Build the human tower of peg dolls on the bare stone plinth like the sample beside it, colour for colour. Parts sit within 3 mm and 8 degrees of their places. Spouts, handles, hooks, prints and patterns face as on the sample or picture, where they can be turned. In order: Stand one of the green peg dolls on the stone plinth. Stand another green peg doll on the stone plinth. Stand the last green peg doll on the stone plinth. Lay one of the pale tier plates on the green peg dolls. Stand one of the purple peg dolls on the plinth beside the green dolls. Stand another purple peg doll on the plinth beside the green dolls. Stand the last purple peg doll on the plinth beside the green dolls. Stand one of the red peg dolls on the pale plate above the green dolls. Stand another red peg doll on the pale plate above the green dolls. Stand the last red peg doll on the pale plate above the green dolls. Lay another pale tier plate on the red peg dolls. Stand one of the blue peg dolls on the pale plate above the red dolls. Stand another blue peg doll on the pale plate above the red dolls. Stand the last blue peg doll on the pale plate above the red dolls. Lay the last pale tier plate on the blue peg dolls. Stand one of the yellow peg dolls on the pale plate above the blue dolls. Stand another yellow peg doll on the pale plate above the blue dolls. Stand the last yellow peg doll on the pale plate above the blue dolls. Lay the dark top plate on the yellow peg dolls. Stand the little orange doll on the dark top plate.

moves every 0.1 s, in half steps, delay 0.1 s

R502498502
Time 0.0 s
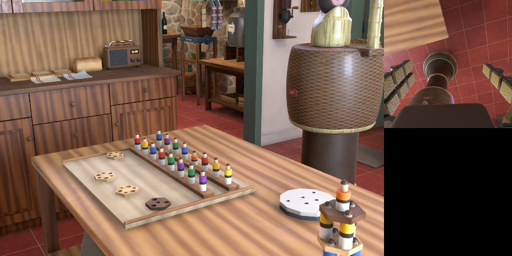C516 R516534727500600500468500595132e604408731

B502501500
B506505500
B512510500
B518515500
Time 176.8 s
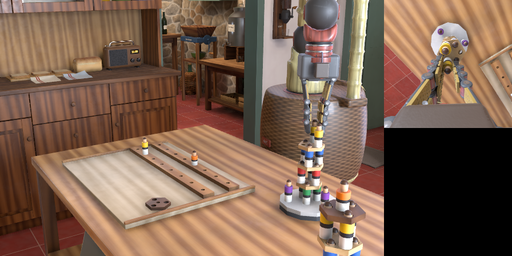C516 R574582526499600499400499503018e593456613

hold
hold
hold
hold
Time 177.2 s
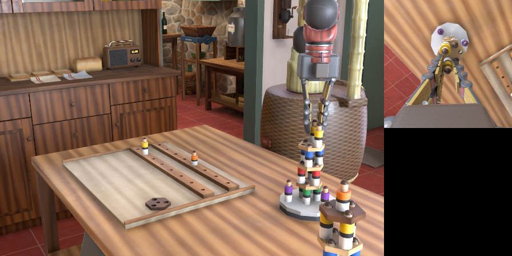C516 R574582525499600500400499503019e593456613

hold
hold
hold
R500492502
R501480504
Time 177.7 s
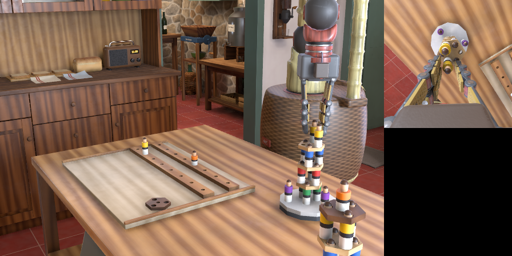C516 R574582525499600500400499503028e593456613

R501464504
R503448504
R496446509500500500506
R483454518
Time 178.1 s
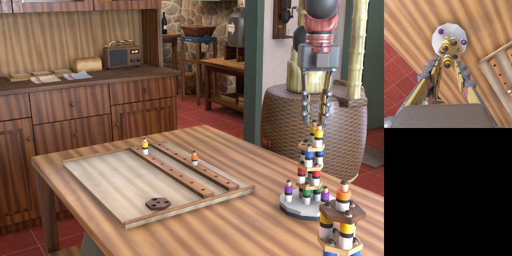C516 R574574526499600499400499503028e594454616

R462470532500504500500
R440486547500510500500
R424500560502514500500
R416510568502518500500
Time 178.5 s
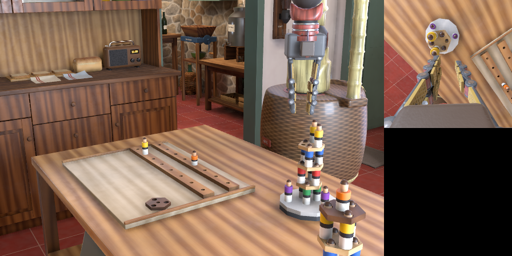C516 R565570533500600499400500507032e592451621

R414518570500520502500
R414522570500520502500
R416524570500520502500
R416526568500520502500
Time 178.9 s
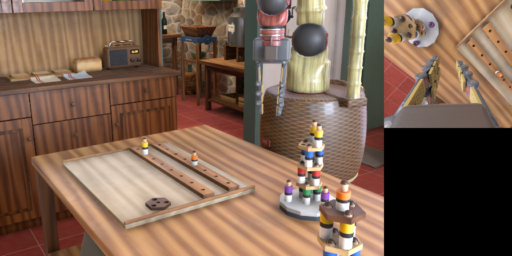C516 R547574546500600499402500521034e585449627

R416528570500522502500
R414528570500522500500
R414526568500522500500
R414528570502522502500
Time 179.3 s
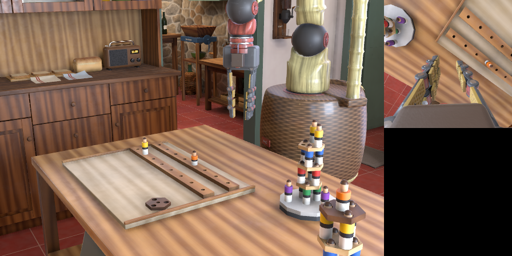C516 R529580560500600499406501535034e578450631

R416528568502524502500
R416528568500524502500
R416526568500524502500
R416526570500522502500
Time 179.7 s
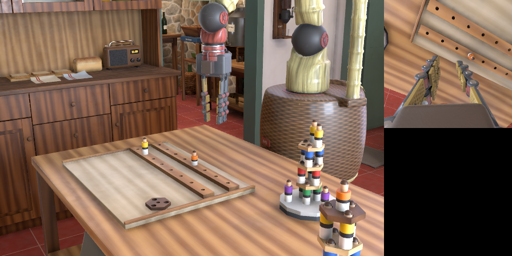C516 R511587574501600499414501551034e569453634

R414526568500522502500
R414526568500522502500
R414528568502522502500
R416528568502522502500
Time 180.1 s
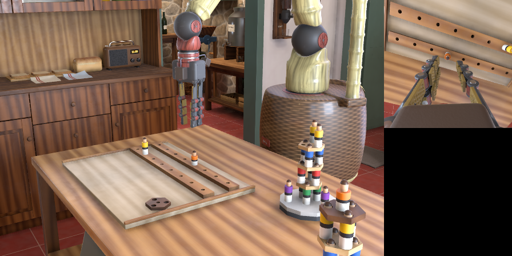C516 R493593587501600499423501564034e559457637

R416528568500522502500
R416526568500520502500
R416526568500518502500
R414528568500518502500
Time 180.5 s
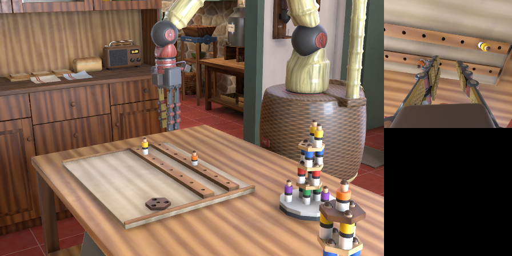C516 R475599601501600500433501574034e547462640

R421530563500516502500
R431528555500512502500
R451522540501508504500
R471514526
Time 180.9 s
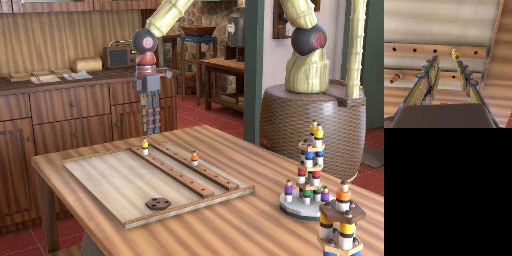C516 R460606613501600499441501581034e536470644

R487506515
R495500507
hold
R500498502500500500500
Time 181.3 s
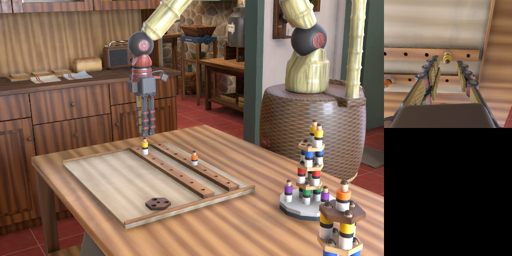C516 R457608615500600500442500582034e533472646

hold
hold
R502502502
R502512502
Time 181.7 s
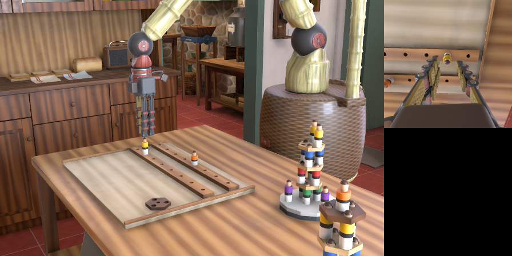C516 R456608615500600500442500582034e533472646

R502528502
R500538502
R502540502
R502532502500500500466
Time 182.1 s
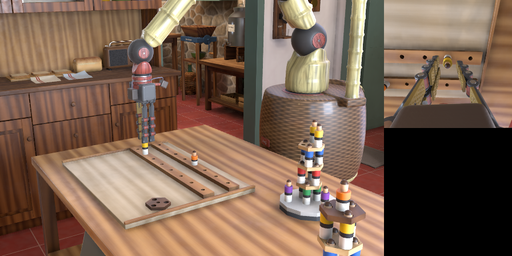C516 R456615615500600500442500582034e530475645

R502522502
R500512502
R502504502
R503500504
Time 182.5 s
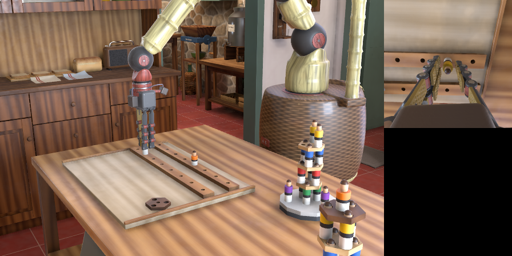C516 R456620615500600500442500582027e528479644

hold
hold
hold
hold
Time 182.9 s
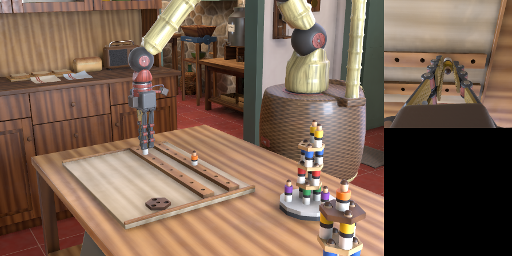C516 R457620615500600500442500581018e528479644

R500486502
R502474500
R513462491
R529456482500502500500
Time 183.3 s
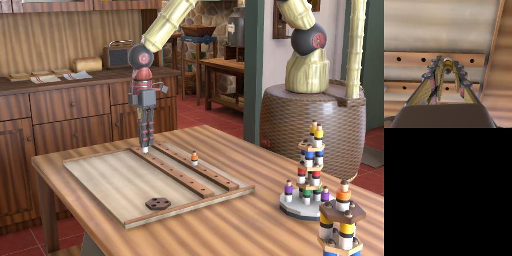C516 R457617615500600500442500582018e529478644

R548452464500506500500
R563448447500510500500
R575450438500514500500
R579452435500516498500
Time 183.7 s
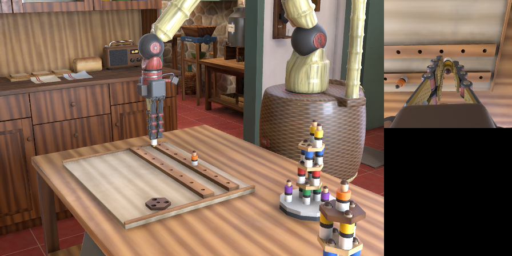C516 R467607606499600500446499584018e537470642

R581456435498518498500
R581456435498520498500
R583458434500520498500
R582458433500520498500
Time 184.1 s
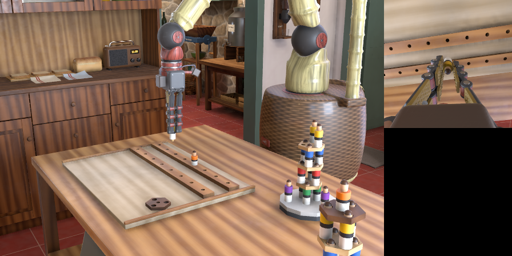C516 R484599592499600500458499591018e549462638

R582460433500520498500
R582458433498522498500
R582458433498522498500
R580458433498522498500
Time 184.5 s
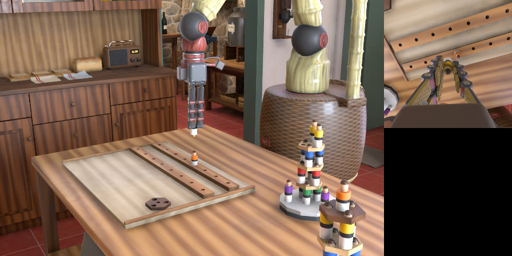C516 R500591578499600500472499596018e560457634

R580458433500522498500
R582458433500524498500
R582458433500524498500
R582460433498522498500
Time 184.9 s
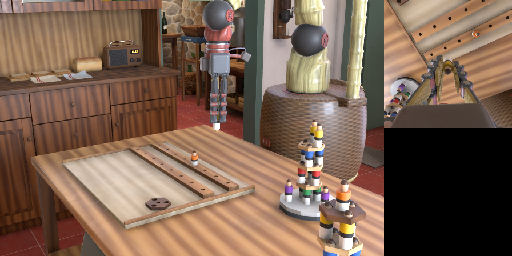C516 R517583563499600501488499599018e570453631

R580458431498522498500
R582458433498520498500
R582458433500520498500
R582458433500520498500
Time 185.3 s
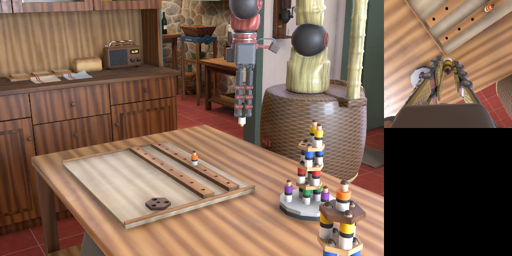C516 R534575549499600500503500600018e578451628

R580458433500520498500
R582460433500520498500
R582460433498518500500
R581460435498516500500
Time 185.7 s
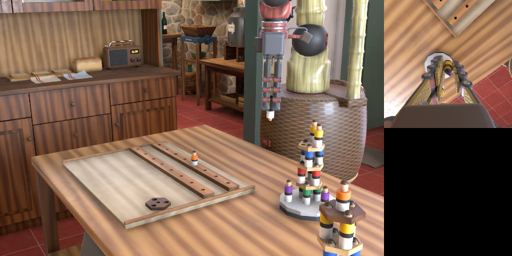C516 R551567535499600501518499598018e585451623

R574468442500514498500
R562474451500512498500
R542484465
R527492482
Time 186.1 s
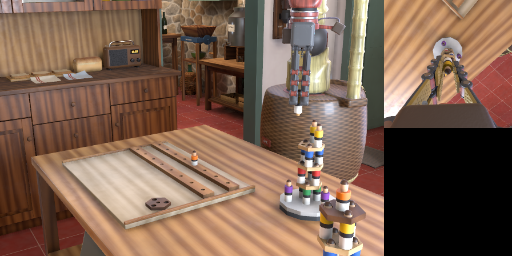C516 R565562523498600501527499596018e590452617

R511496494
R504496501
hold
hold
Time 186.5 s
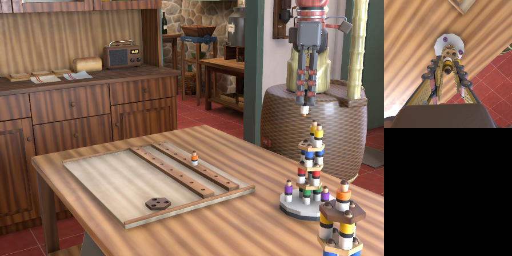C516 R567561521499600501527500596018e591453615

R502508502
R502520502
R503544504
R503560504
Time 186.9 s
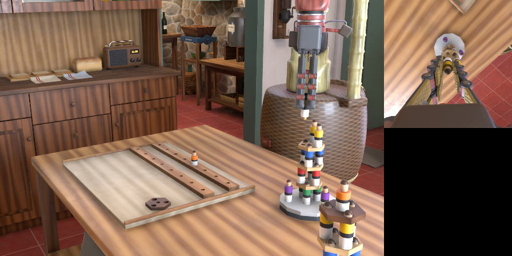C516 R567565520499600501527500596018e591454615

R503566504
R500558502
R501542504
R501526506
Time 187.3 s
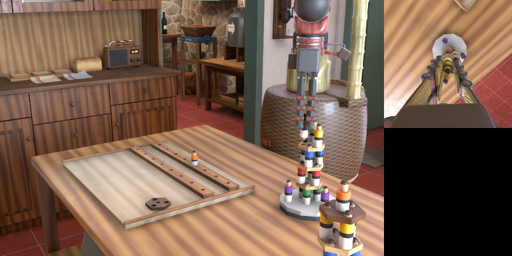C516 R567578520499600501527499596018e590458610

R503512504
R503508504
hold
hold
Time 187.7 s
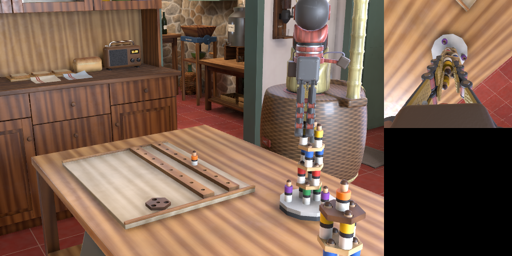C516 R567582521499600501527500596018e590459609

R500496502
hold
R501496504500500500510
hold
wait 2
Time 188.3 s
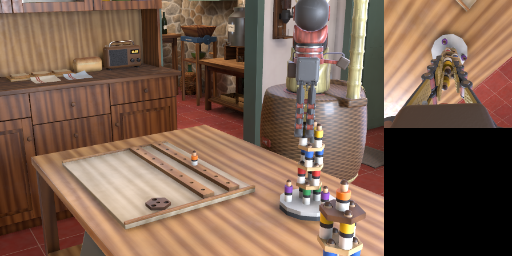C516 R567582521499600501527500596018e590460609

hold
hold
hold
R502486502
R500472502
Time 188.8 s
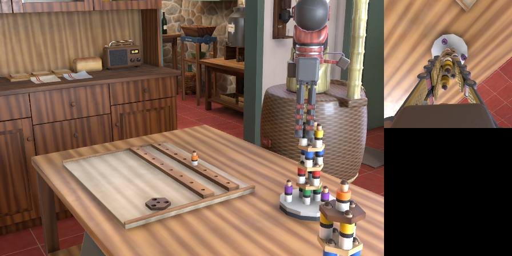C516 R567582521499600501527500596028e590460609

R500452502
R499440504498500500540
R486442503498502500540
R470458504500504500540
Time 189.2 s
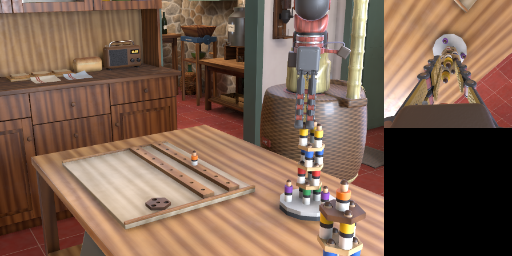C516 R567574520499600500527500596028e590457612

R445482503502508500540
R425504501500514500540
R409526504500520498540
R401536504500524500500
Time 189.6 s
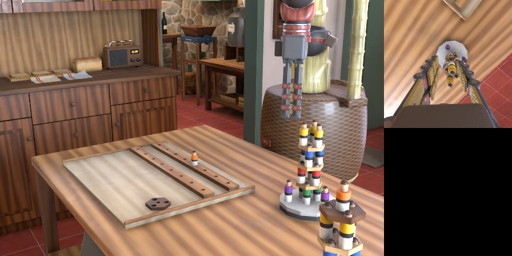C516 R557570521499600500532500595042e586457612

R399546506500524500500
R403550503498524502500
R405554505498526502500
R405554505498528502500
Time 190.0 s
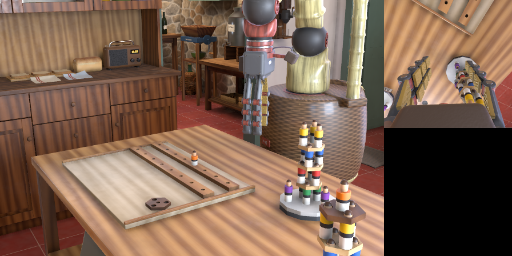C516 R536579521500600501548499588074e575464607

R403554505498528500500
R403554503498528500500
R403554503498526502500
R403554503498526502500
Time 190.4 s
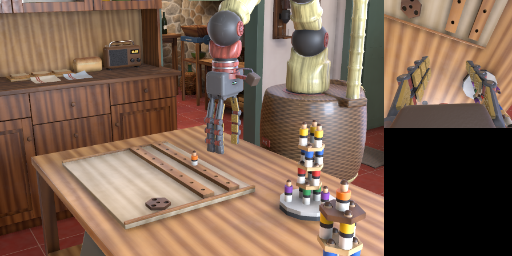C516 R516591521501600500564499577074e563474602

R405554503498526502500
R405556505498524502500
R405556503498522502500
R407554502498522502500
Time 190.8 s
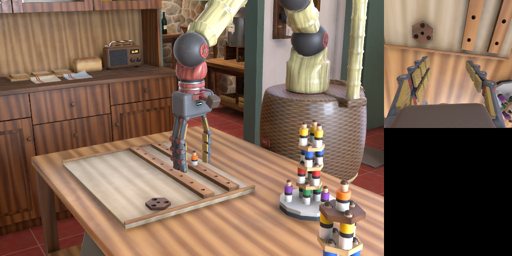C516 R495603521501600500577499564074e551488598

R417550502498518502500
R431544504498514502500
R456530503
R476518503
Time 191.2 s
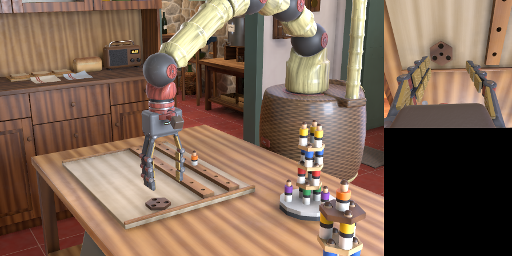C516 R478615521501600500585499553074e540503596

R492506502
hold
R502494502500500500500
hold
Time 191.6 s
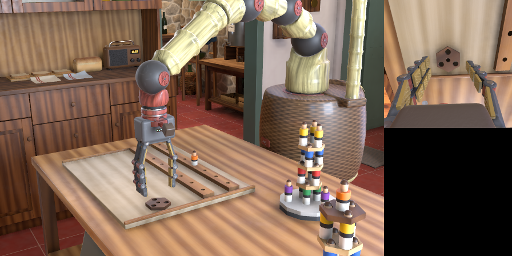C516 R474618521500600500585500552074e538507596

hold
R502508502
R504518501
R505532503
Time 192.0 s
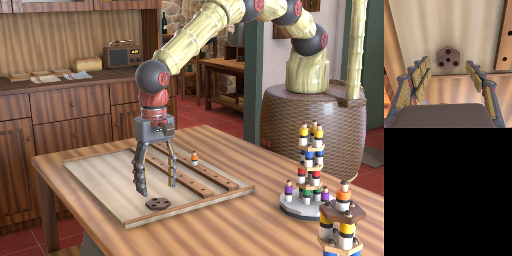C516 R474618521500600500585500552074e538508595

R502536502500500502460
R503534504500500502460
R503522504500500500460
R501506504
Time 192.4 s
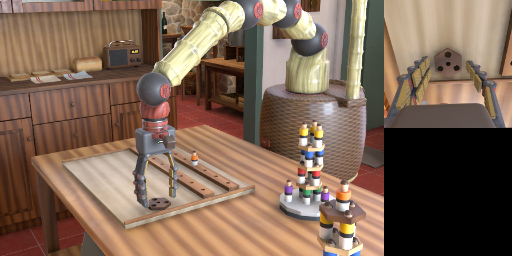C516 R474626521500600501585500552073e537513594

R501498504500500500460
R503494504498500500460
R503496504498500500490
R503496504500500500490
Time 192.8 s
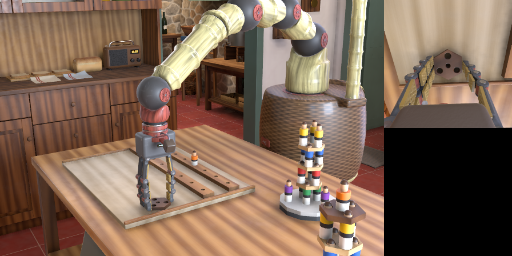C516 R474627521500600501585500552057e537514594

R502496502500500500490
R502496502
hold
hold
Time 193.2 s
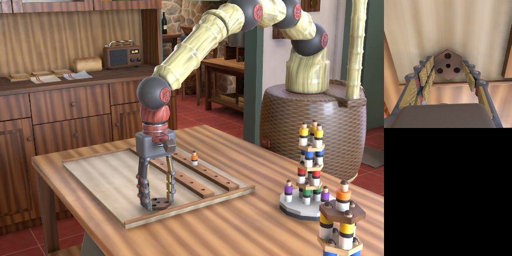C516 R474627521500600500585500552057e537514594

R501486504
R505474503
R515456503
R533446504500496500500
R558436503500488500500
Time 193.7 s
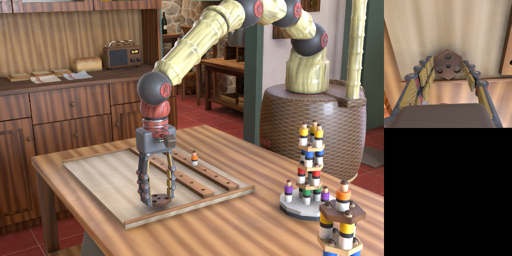C516 R475624521500600500585500552057e538510595

R576430503502482500500
R588428503502476500500
R592430502502472500500
R594434502500470498500
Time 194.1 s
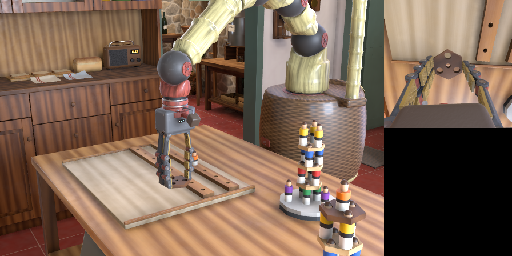C516 R489611521499600500579500562057e547494597

R594434502502468498500
R596434503502466498500
R598434501502466500500
R598436501500466500500
